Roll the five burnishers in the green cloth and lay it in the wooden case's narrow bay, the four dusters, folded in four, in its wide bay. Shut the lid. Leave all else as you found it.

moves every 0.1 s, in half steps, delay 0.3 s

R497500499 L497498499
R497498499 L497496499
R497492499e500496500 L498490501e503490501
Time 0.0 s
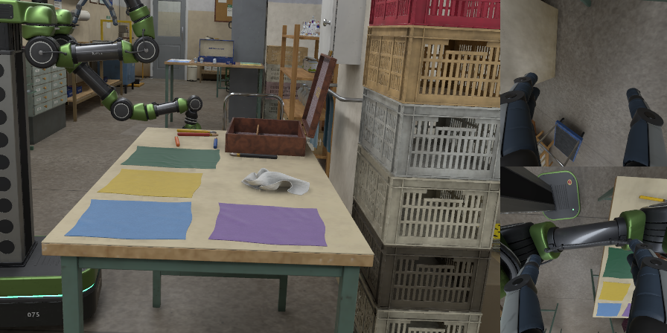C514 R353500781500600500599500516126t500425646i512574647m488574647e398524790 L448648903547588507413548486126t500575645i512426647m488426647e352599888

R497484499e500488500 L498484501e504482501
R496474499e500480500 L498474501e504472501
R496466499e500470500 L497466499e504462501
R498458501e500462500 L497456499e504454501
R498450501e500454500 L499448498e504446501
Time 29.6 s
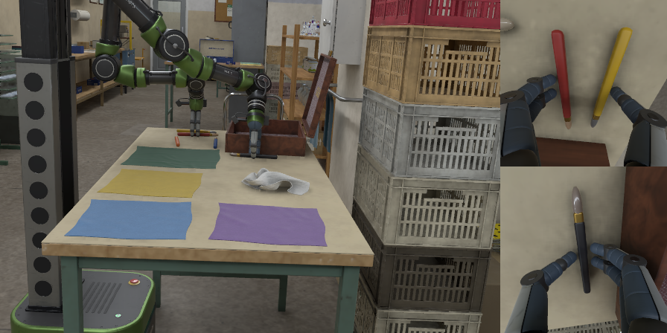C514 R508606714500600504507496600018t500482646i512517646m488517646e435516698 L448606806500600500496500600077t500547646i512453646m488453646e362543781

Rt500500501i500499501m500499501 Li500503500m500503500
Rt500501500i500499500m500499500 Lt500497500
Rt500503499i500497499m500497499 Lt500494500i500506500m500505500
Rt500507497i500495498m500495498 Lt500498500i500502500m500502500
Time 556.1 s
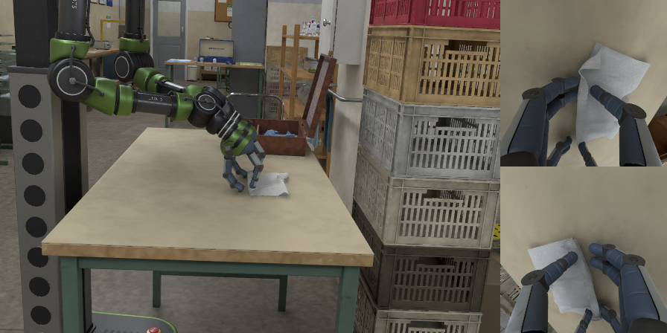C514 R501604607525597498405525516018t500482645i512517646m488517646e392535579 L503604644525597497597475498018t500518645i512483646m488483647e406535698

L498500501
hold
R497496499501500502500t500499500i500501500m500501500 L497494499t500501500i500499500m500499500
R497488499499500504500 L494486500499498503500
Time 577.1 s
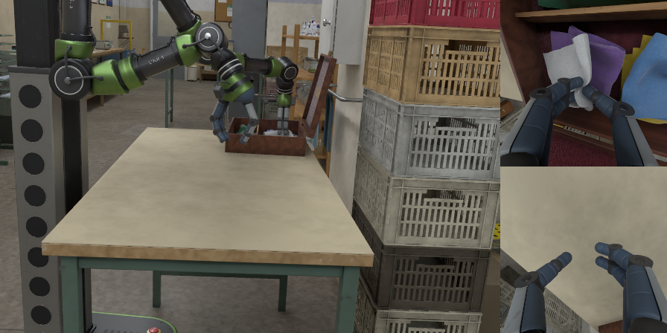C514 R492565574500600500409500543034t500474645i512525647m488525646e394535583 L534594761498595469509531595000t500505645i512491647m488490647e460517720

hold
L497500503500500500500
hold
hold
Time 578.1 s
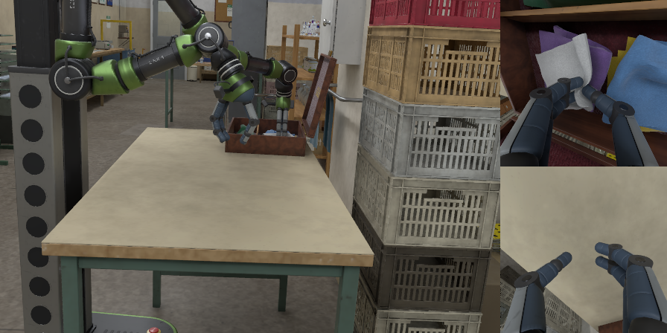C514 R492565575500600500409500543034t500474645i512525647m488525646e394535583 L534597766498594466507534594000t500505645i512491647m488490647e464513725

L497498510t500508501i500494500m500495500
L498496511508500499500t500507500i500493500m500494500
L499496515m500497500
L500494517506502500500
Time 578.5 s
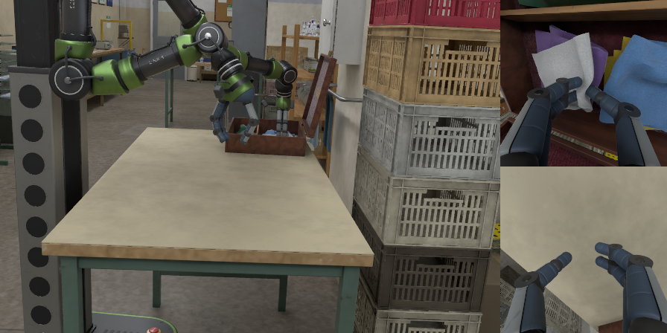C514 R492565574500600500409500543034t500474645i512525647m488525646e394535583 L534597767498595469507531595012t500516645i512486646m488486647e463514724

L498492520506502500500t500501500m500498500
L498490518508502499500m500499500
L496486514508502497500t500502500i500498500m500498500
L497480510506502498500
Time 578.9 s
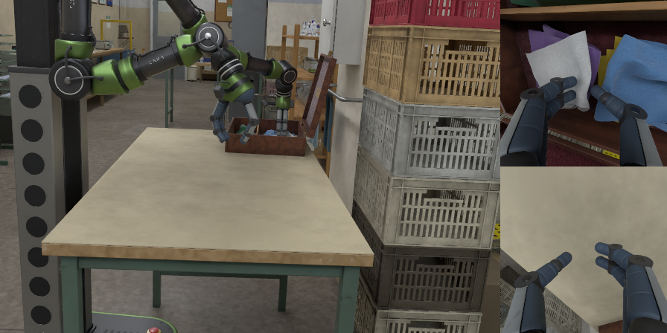C514 R492565574500600500409500543034t500474645i512525647m488525646e394535583 L535597770498596472508528596021t500520645i512482646m488482647e464513725

L496472506506504498500t500503500i500497500m500497500
L494462502506506498500m500498500
L494454500506506498500t500502500i500497500m500497500
L493448498506506498500t500502500i500498500
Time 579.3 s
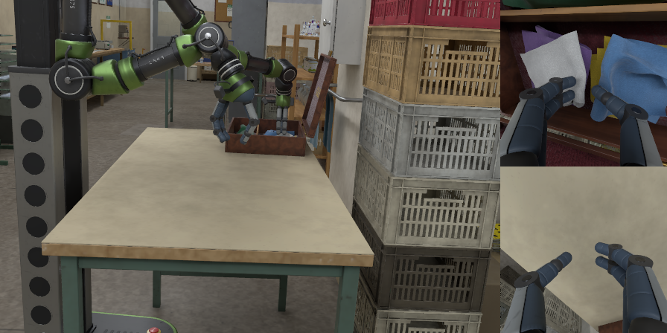C514 R492565575500600500409500543034t500474645i512525647m488525646e394535583 L534595772499597476509524597024t500521645i512480646m488480647e462514724

L490444497508506497500t500502500i500498500m500498500
L487442492508508499500
L482440485508510499500t500502500i500498500m500499500
L474436475510510499500t500501500i500499500m500499500
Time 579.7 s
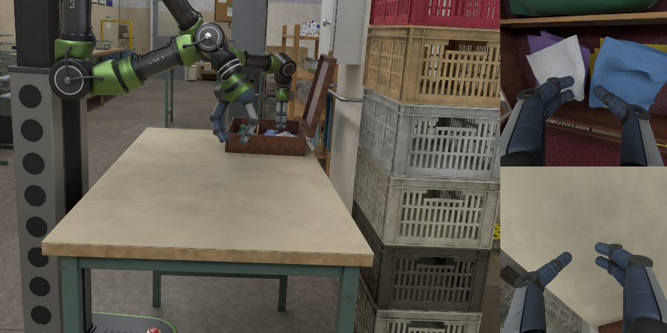C514 R492565575500600500409500543034t500474645i512525647m488525646e394535583 L534588773499598479513521597029t500524645i512477647m488477647e459517722

L469434464510512499500t500501500i500498500m500498500
L464436457510512499500t500501500i500499500
L463438453509512497500t500502500i500498500m500498500
L464448457508510497500i500499500
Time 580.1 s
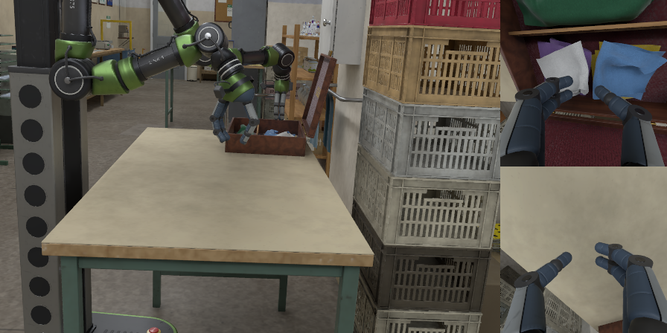C514 R492565575500600500409500543034t500474645i512525647m488525646e394535583 L531579771499599484518516597033t500526645i512476647m488476647e453522717

L471456464506510498500t500501500
L479472476504506501500
L489484487
hold
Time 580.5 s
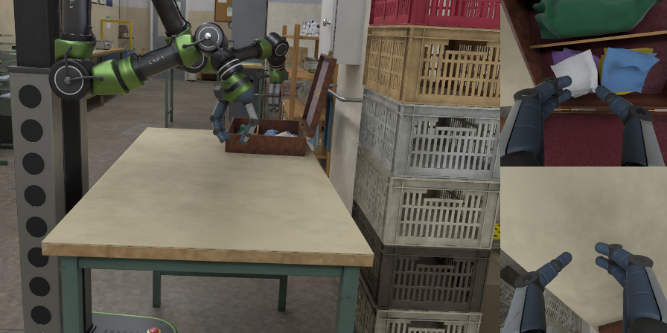C514 R492565574500600500409500543034t500474645i512525647m488525646e394535583 L526569764500599490524510597036t500527645i512474647m488474647e446527711

hold
hold
L498490501496486489500
L500480500493472479500
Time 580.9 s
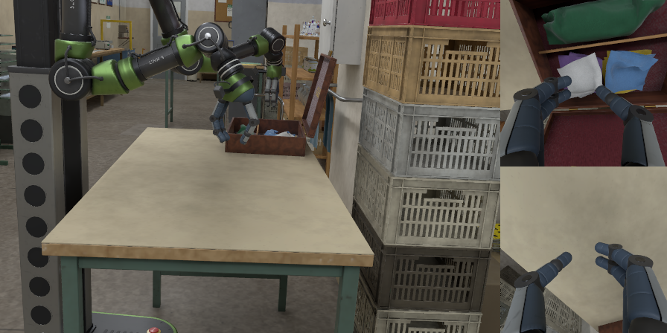C514 R492565574500600500409500543034t500474645i512525647m488525646e394535583 L524567762499600491526509596036t500527645i512474647m488474647e445527710

L500472500490460470500
L502468499488454466500
L502468499488452466500
L503468501488450464500
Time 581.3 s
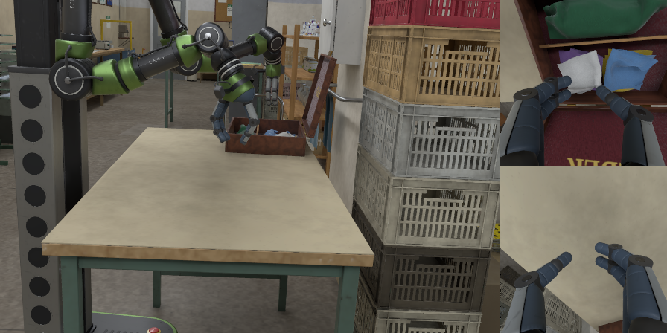C514 R492565574500600500409500543034t500474645i512525647m488525646e394535583 L525565762509599489515510598036t500527645i512474647m488474647e443528710

L505464502485448463500
L504462501483444462500
L507460502482442460500
L507458502482442460500
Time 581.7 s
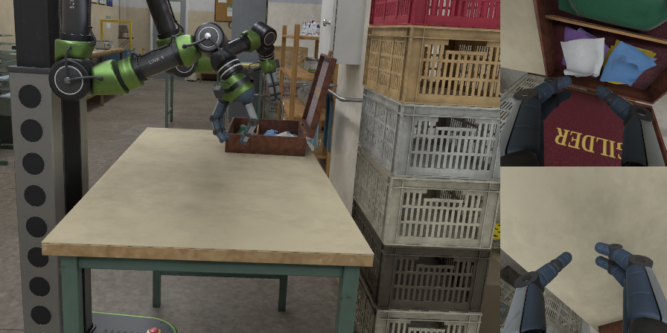C514 R492565574500600500409500543034t500474645i512525647m488525646e394535583 L526560762532594487490516598036t500527645i512474647m488474647e439530709

L508458499480444460500
L510458499478444461500
L511456501478440459500
L513454500475438458500
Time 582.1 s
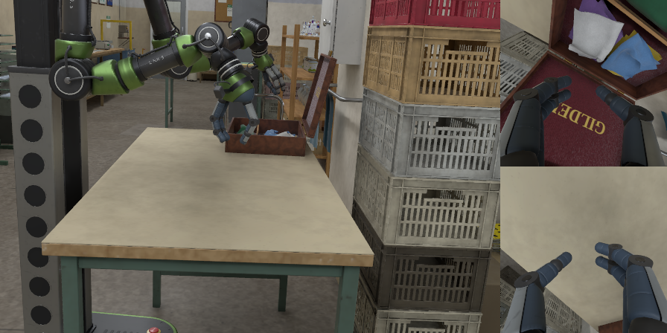C514 R492565574500600500409500543034t500474645i512525647m488525646e394535583 L528553763555583492465531588036t500527645i512474647m488474647e435531708

L513452502475438458500
L515452499473440458500
L515450501473442458500
L517448500471442459500
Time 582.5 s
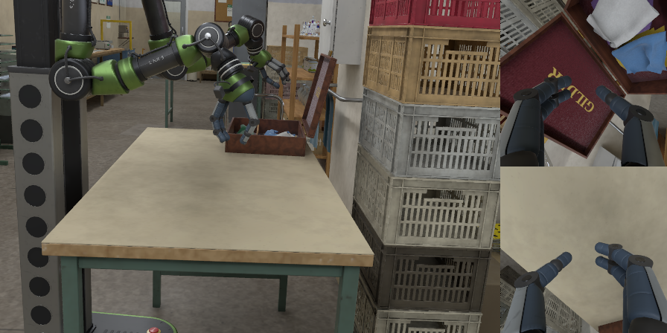C514 R492565574500600500409500543034t500474645i512525647m488525646e394535583 L531546763573568504448552568036t500527645i512474647m488474647e432532706

L520444504471440457500
L523440505468438456500
L523438507468438456500
L523438507468440456500
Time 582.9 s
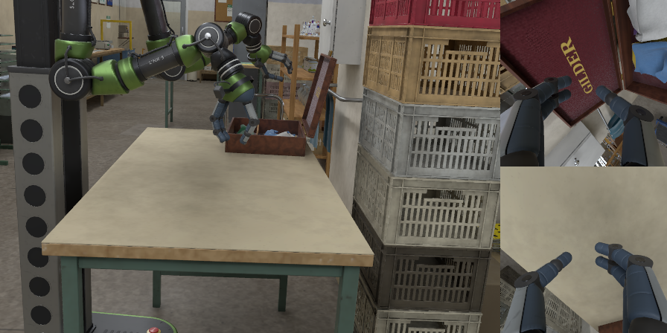C514 R492565574500600500409500543034t500474645i512525647m488525646e394535583 L534537764583552520445573540036t500527645i512474647m488474647e431532704

L526436508466442457500
L527436510464442455500
L529436509461442454500
L530438509459442455500
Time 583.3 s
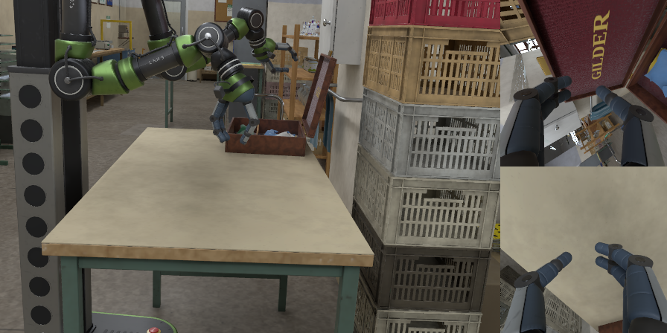C514 R492565574500600500409500543034t500474645i512525647m488525646e394535583 L539527766583537541456590508036t500527645i512474647m488474647e434532705

L532442508458442457500
L534446507456444458500
L536452507455444461500
L537458504455446461500
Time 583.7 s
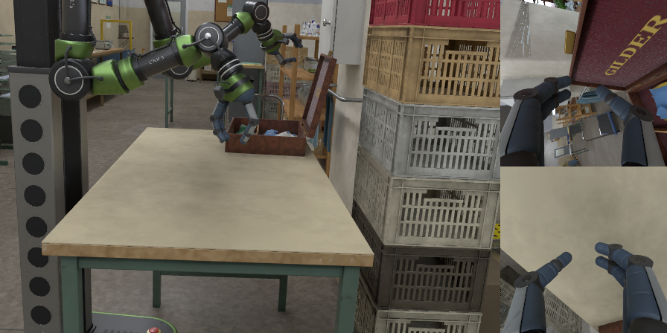C514 R492565574500600500409500543034t500474645i512525647m488525646e394535583 L544517768575529560482595476036t500527645i512474647m488474647e440530706

L539460503451446462500
L543462502449446462500
L546464503448448465500
L548466505447448468500
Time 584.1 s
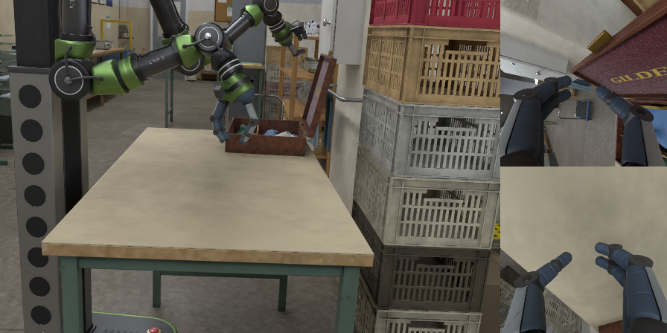C514 R492565574500600500409500543034t500474645i512525647m488525646e394535583 L550510769561531573513587452036t500527645i512474647m488474647e449526708

L546468505447450469500
L546472503446450472500
L544476504447450474500
L544480504443450475500
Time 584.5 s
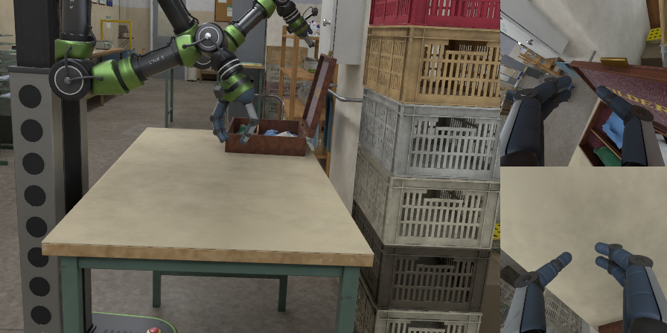C514 R492565574500600500409500543034t500474645i512525647m488525646e394535583 L558505770545544578544565438036t500527645i512474647m488474647e460520712

L540484505444450479500
L537488504445452481500
L534492505448454484500
L531494504448454484500
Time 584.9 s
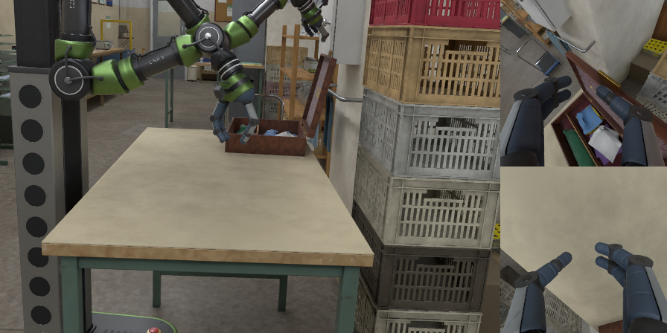C514 R492565574500600500409500543034t500474645i512525647m488525646e394535583 L565503771531563572569538438036t500527645i512474647m488474647e470511716

L529496505447452487500
L527496504447452488500
L527498504448454490500
L524498502451458492500
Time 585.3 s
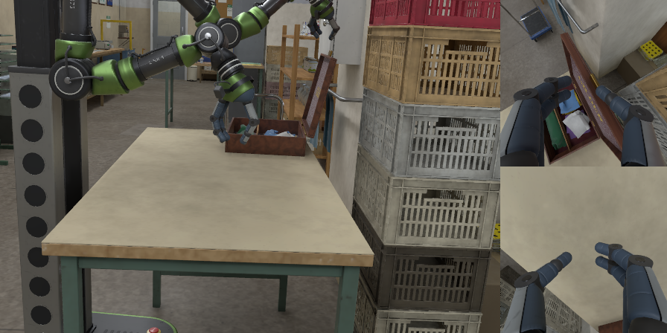C514 R492565574500600500409500543034t500474645i512525647m488525646e394535583 L570502772519580557586515451036t500527645i512474647m488474647e478503720

L522500503454460495500
L520502502454460497500
L518504502458462500500
L515504501460464501500
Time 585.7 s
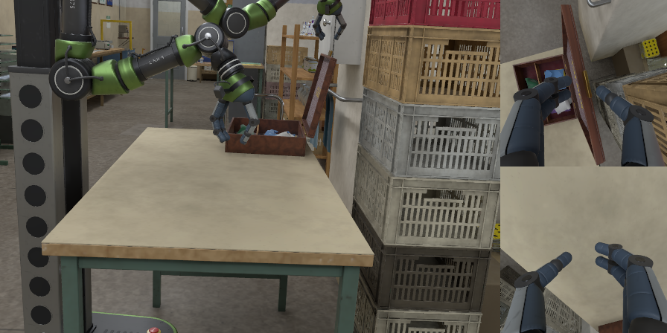C514 R492565574500600500409500543034t500474645i512525647m488525646e394535583 L575503772511593536596500472036t500527645i512474647m488474647e483494725

L509502501471476502500
hold
L499498498494494500500
hold
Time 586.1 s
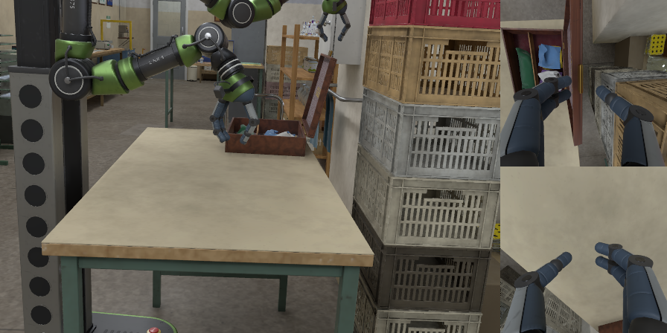C514 R492565575500600500409500543034t500474645i512525647m488525646e394535583 L578504772505599516600496492036t500527645i512474647m488474647e487486729

hold
hold
L497500499501500502500t500498500i500502500m500502500
L498504501498500505500t500494499i500505499m500505499
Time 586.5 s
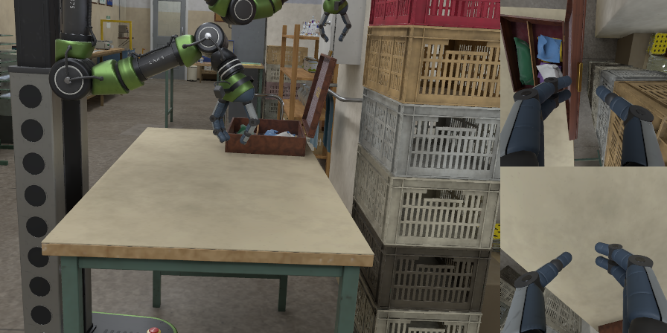C514 R492565575500600500409500543034t500474645i512525647m488525646e394535583 L578504772504599513600496494036t500527645i512474647m488474647e487485730

L499508503497500510500t500498500i500502500m500502500
L499510503495498510500t500495499i500505499m500505499
L499512503495498510500t500499500i500501500m500501500
L499512503497498510500t500494499i500505499m500505499
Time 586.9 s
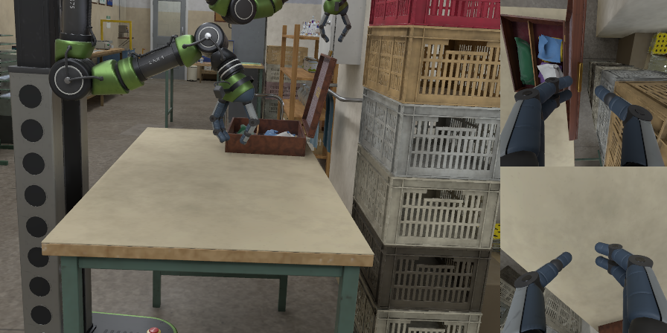C514 R492565575500600500409500543034t500474645i512525647m488525646e394535583 L578505772502599512600499494030t500524645i512477646m488477646e488483730

L501512502497498510500t500501501i500499501m500499501
L500512500497498510500m500499500
L500512500497500510500t500502501i500499501m500499501
L498512501496500508500
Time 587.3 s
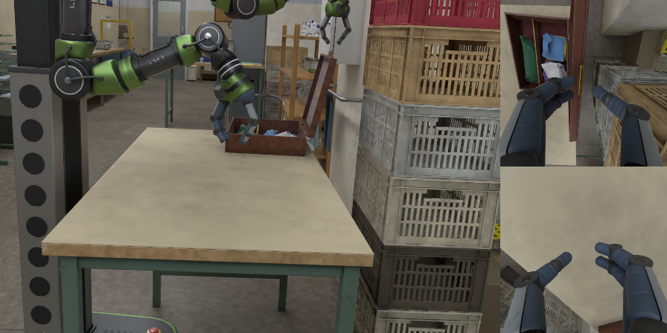C514 R492565575500600500409500543034t500474645i512525647m488525646e394535583 L578508773496599510600505496023t500520645i512480646m488480646e489479731

L498512501498500507500m500501500
L498512501t500499500i500501500
L496512499499498503500i500501500m500502500
L495514498t500499500m500501500
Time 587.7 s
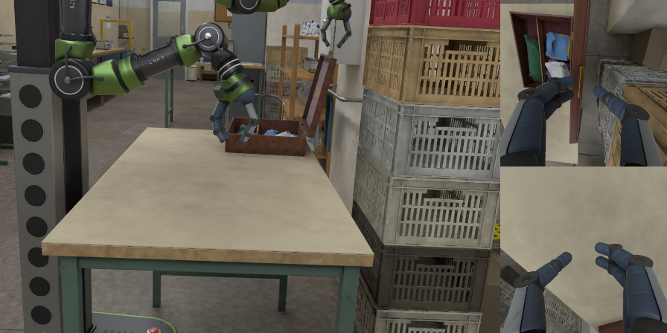C514 R492565575500600500409500543034t500474645i512525647m488525646e394535583 L578510773491599508599510496027t500522646i512479647m488478647e491475732

L495512498i500501500m500501500
L495514498500500500500t500497499i500503499m500502499
L493512498t500493498i500506498m500505498
L493512498t500497499i500503499m500503499
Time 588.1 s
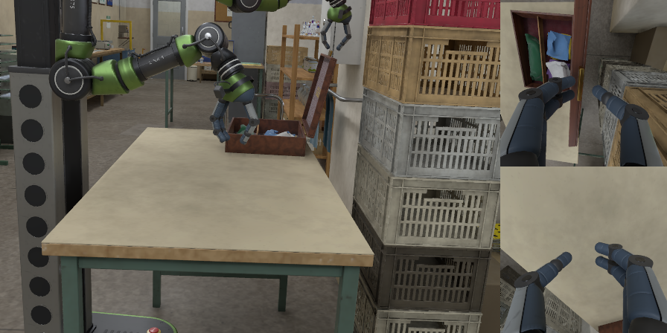C514 R492565575500600500409500543034t500474645i512525647m488525646e394535583 L578513774489599508599511496025t500521645i512480647m488480647e491475732

L493512498t500501500i500499500m500499500
L493512498t500499500i500501500m500501500
L493510498t500501501i500499501m500499501
Lt500496499i500503499m500503499
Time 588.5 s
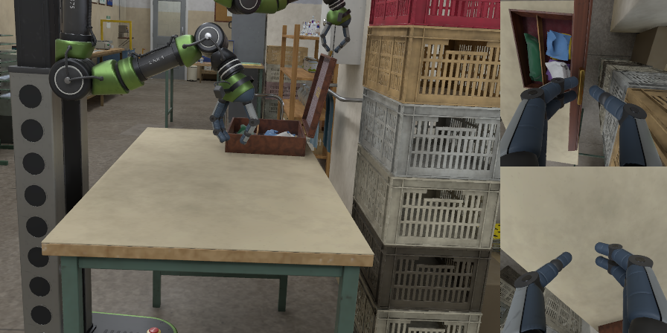C514 R492565575500600500409500543034t500474645i512525647m488525646e394535583 L578515774489599508599511496018t500518644i512483646m488483646e490476732

Lt500502501i500499501m500499501
hold
hold
hold
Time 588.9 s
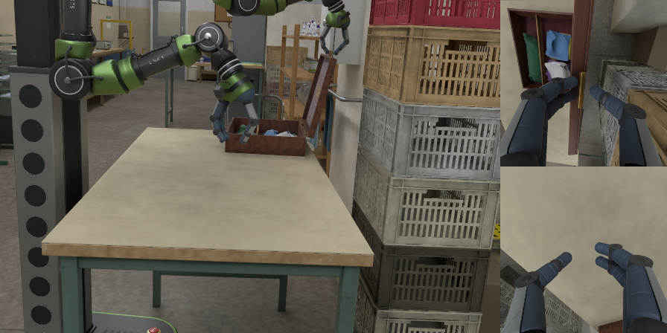C514 R492565575500600500409500543034t500474645i512525647m488525646e394535583 L577517774489599508599511496018t500518645i512483646m488482646e490477732

hold
L496496495
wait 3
Lt500499500i500501500m500502500
L495500498501500502500t500497499i500503499m500503499
L493502498500500506500t500499500i500501500m500501500
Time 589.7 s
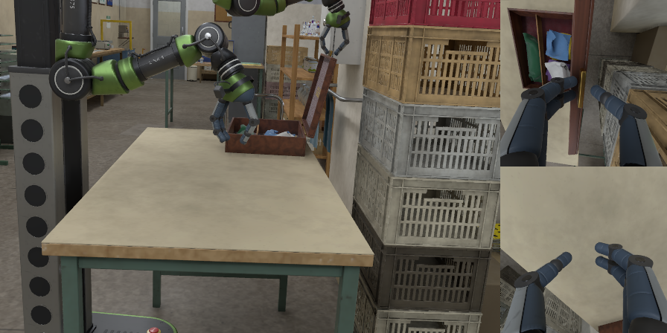C514 R492565575500600500409500543034t500474645i512525647m488525646e394535583 L577517774489599508599511496020t500519645i512482647m488482647e490478732

L490500497t500497499i500502499m500502499
L487498498t500500501i500500501m500500501
L484496497500500500500t500497499i500503499m500502499
L482494498501500497500t500492497i500507498m500507498
L480494498501500496500t500500501i500501500m500501500
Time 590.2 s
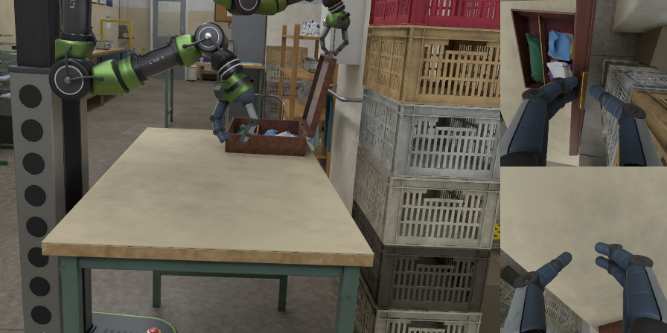C514 R492565575500600500409500543034t500474645i512525647m488525646e394535583 L576517774487599508599513496016t500517645i512484646m488484646e490477732

L480494498501500496500t500502501i500498501m500499501
L480494498501500496500
L480494496501500496500t500503501
L482494498501500496500
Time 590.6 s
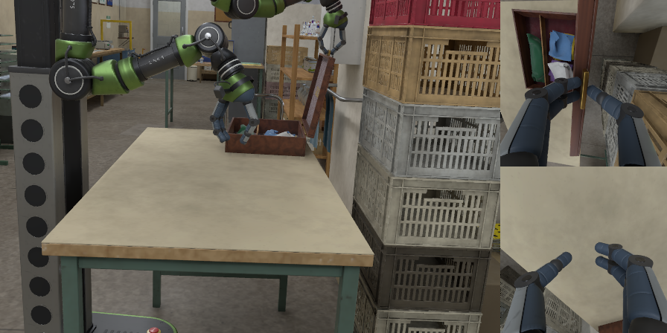C514 R492565575500600500409500543034t500474645i512525647m488525646e394535583 L574517774489599508599512496012t500515645i512487646m488486646e488481732

L482494498501500496500
L482494498501500496500
L480494498t500499500
L480494498501500496500
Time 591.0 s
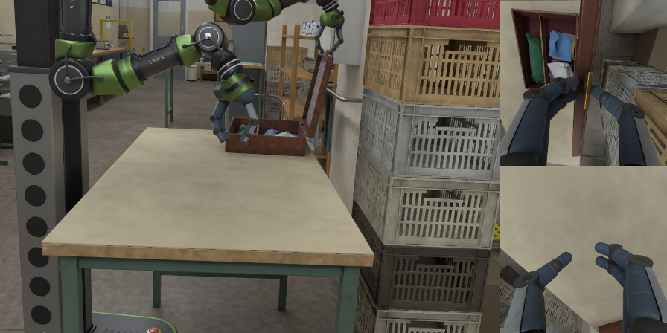C514 R492565575500600500409500543034t500474645i512525647m488525646e394535583 L572516774491599508600509496017t500518646i512485647m488485647e486485731

L480494498t500498499
L480496498501500496500t500498499
L482496498501500496500t500498499
L487496498
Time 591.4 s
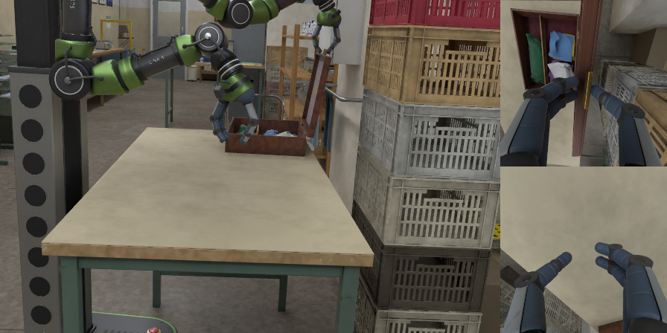C514 R492565575500600500409500543034t500474645i512525647m488525646e394535583 L569516774493599509600507496016t500518646i512485647m488485647e484489731

hold
Lt500499500
hold
Lt500499500
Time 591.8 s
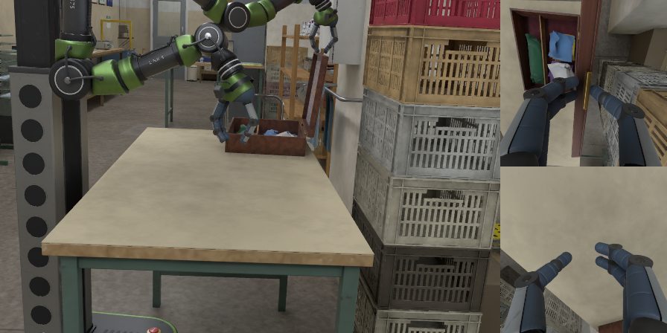C514 R492565575500600500409500543034t500474645i512525647m488525646e394535583 L567515774495600509600505496015t500517645i512485647m488485647e482491731

hold
L487496498501500497500
L472494499502500493500
L453492499502500489500
L441492499503500484500
L430494501502500482500
L424498501504500480500
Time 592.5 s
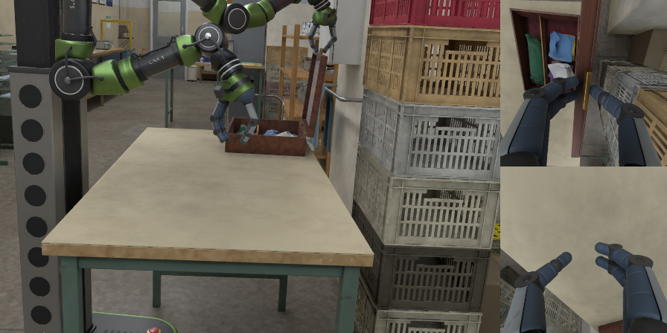C514 R492565575500600500409500543034t500474645i512525647m488525646e394535583 L565515774497600509600503496015t500516646i512485647m488485647e479495731

L422500499504500480500
L419504498504500480500
L421506497502500480500
L422508499502500480500
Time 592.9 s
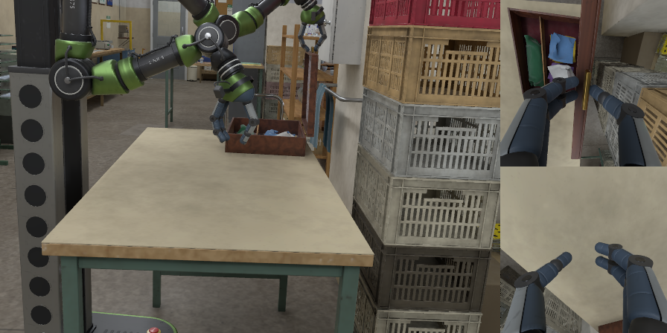C514 R492565575500600500409500543034t500474645i512525647m488525646e394535583 L555515775508599511600493496015t500516646i512485647m488485647e469507729

L422512499504500480500t500501500
L422514499504500480500
L422518499504498480500
L423520499504498480500
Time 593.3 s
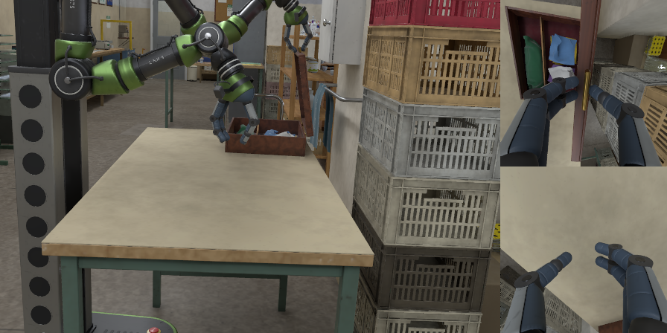C514 R492565575500600500409500543034t500474645i512525647m488525646e394535583 L543516775519597512598481496014t500516646i512485647m488485647e457516727

L423524499504498480500
L426526500502500480500
L428528499502500480500
L428530499501498478500
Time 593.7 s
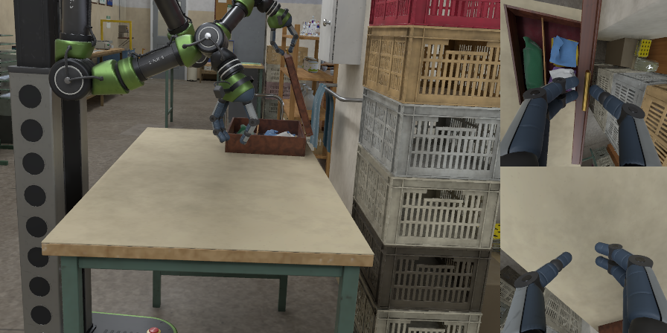C514 R492565575500600500409500543034t500474645i512525647m488525646e394535583 L531519775530594514595470496015t500517646i512485647m488485647e444525722

L430534499503498478500
L430536499503498478500
L432540500504498480500
L434542499504498480500
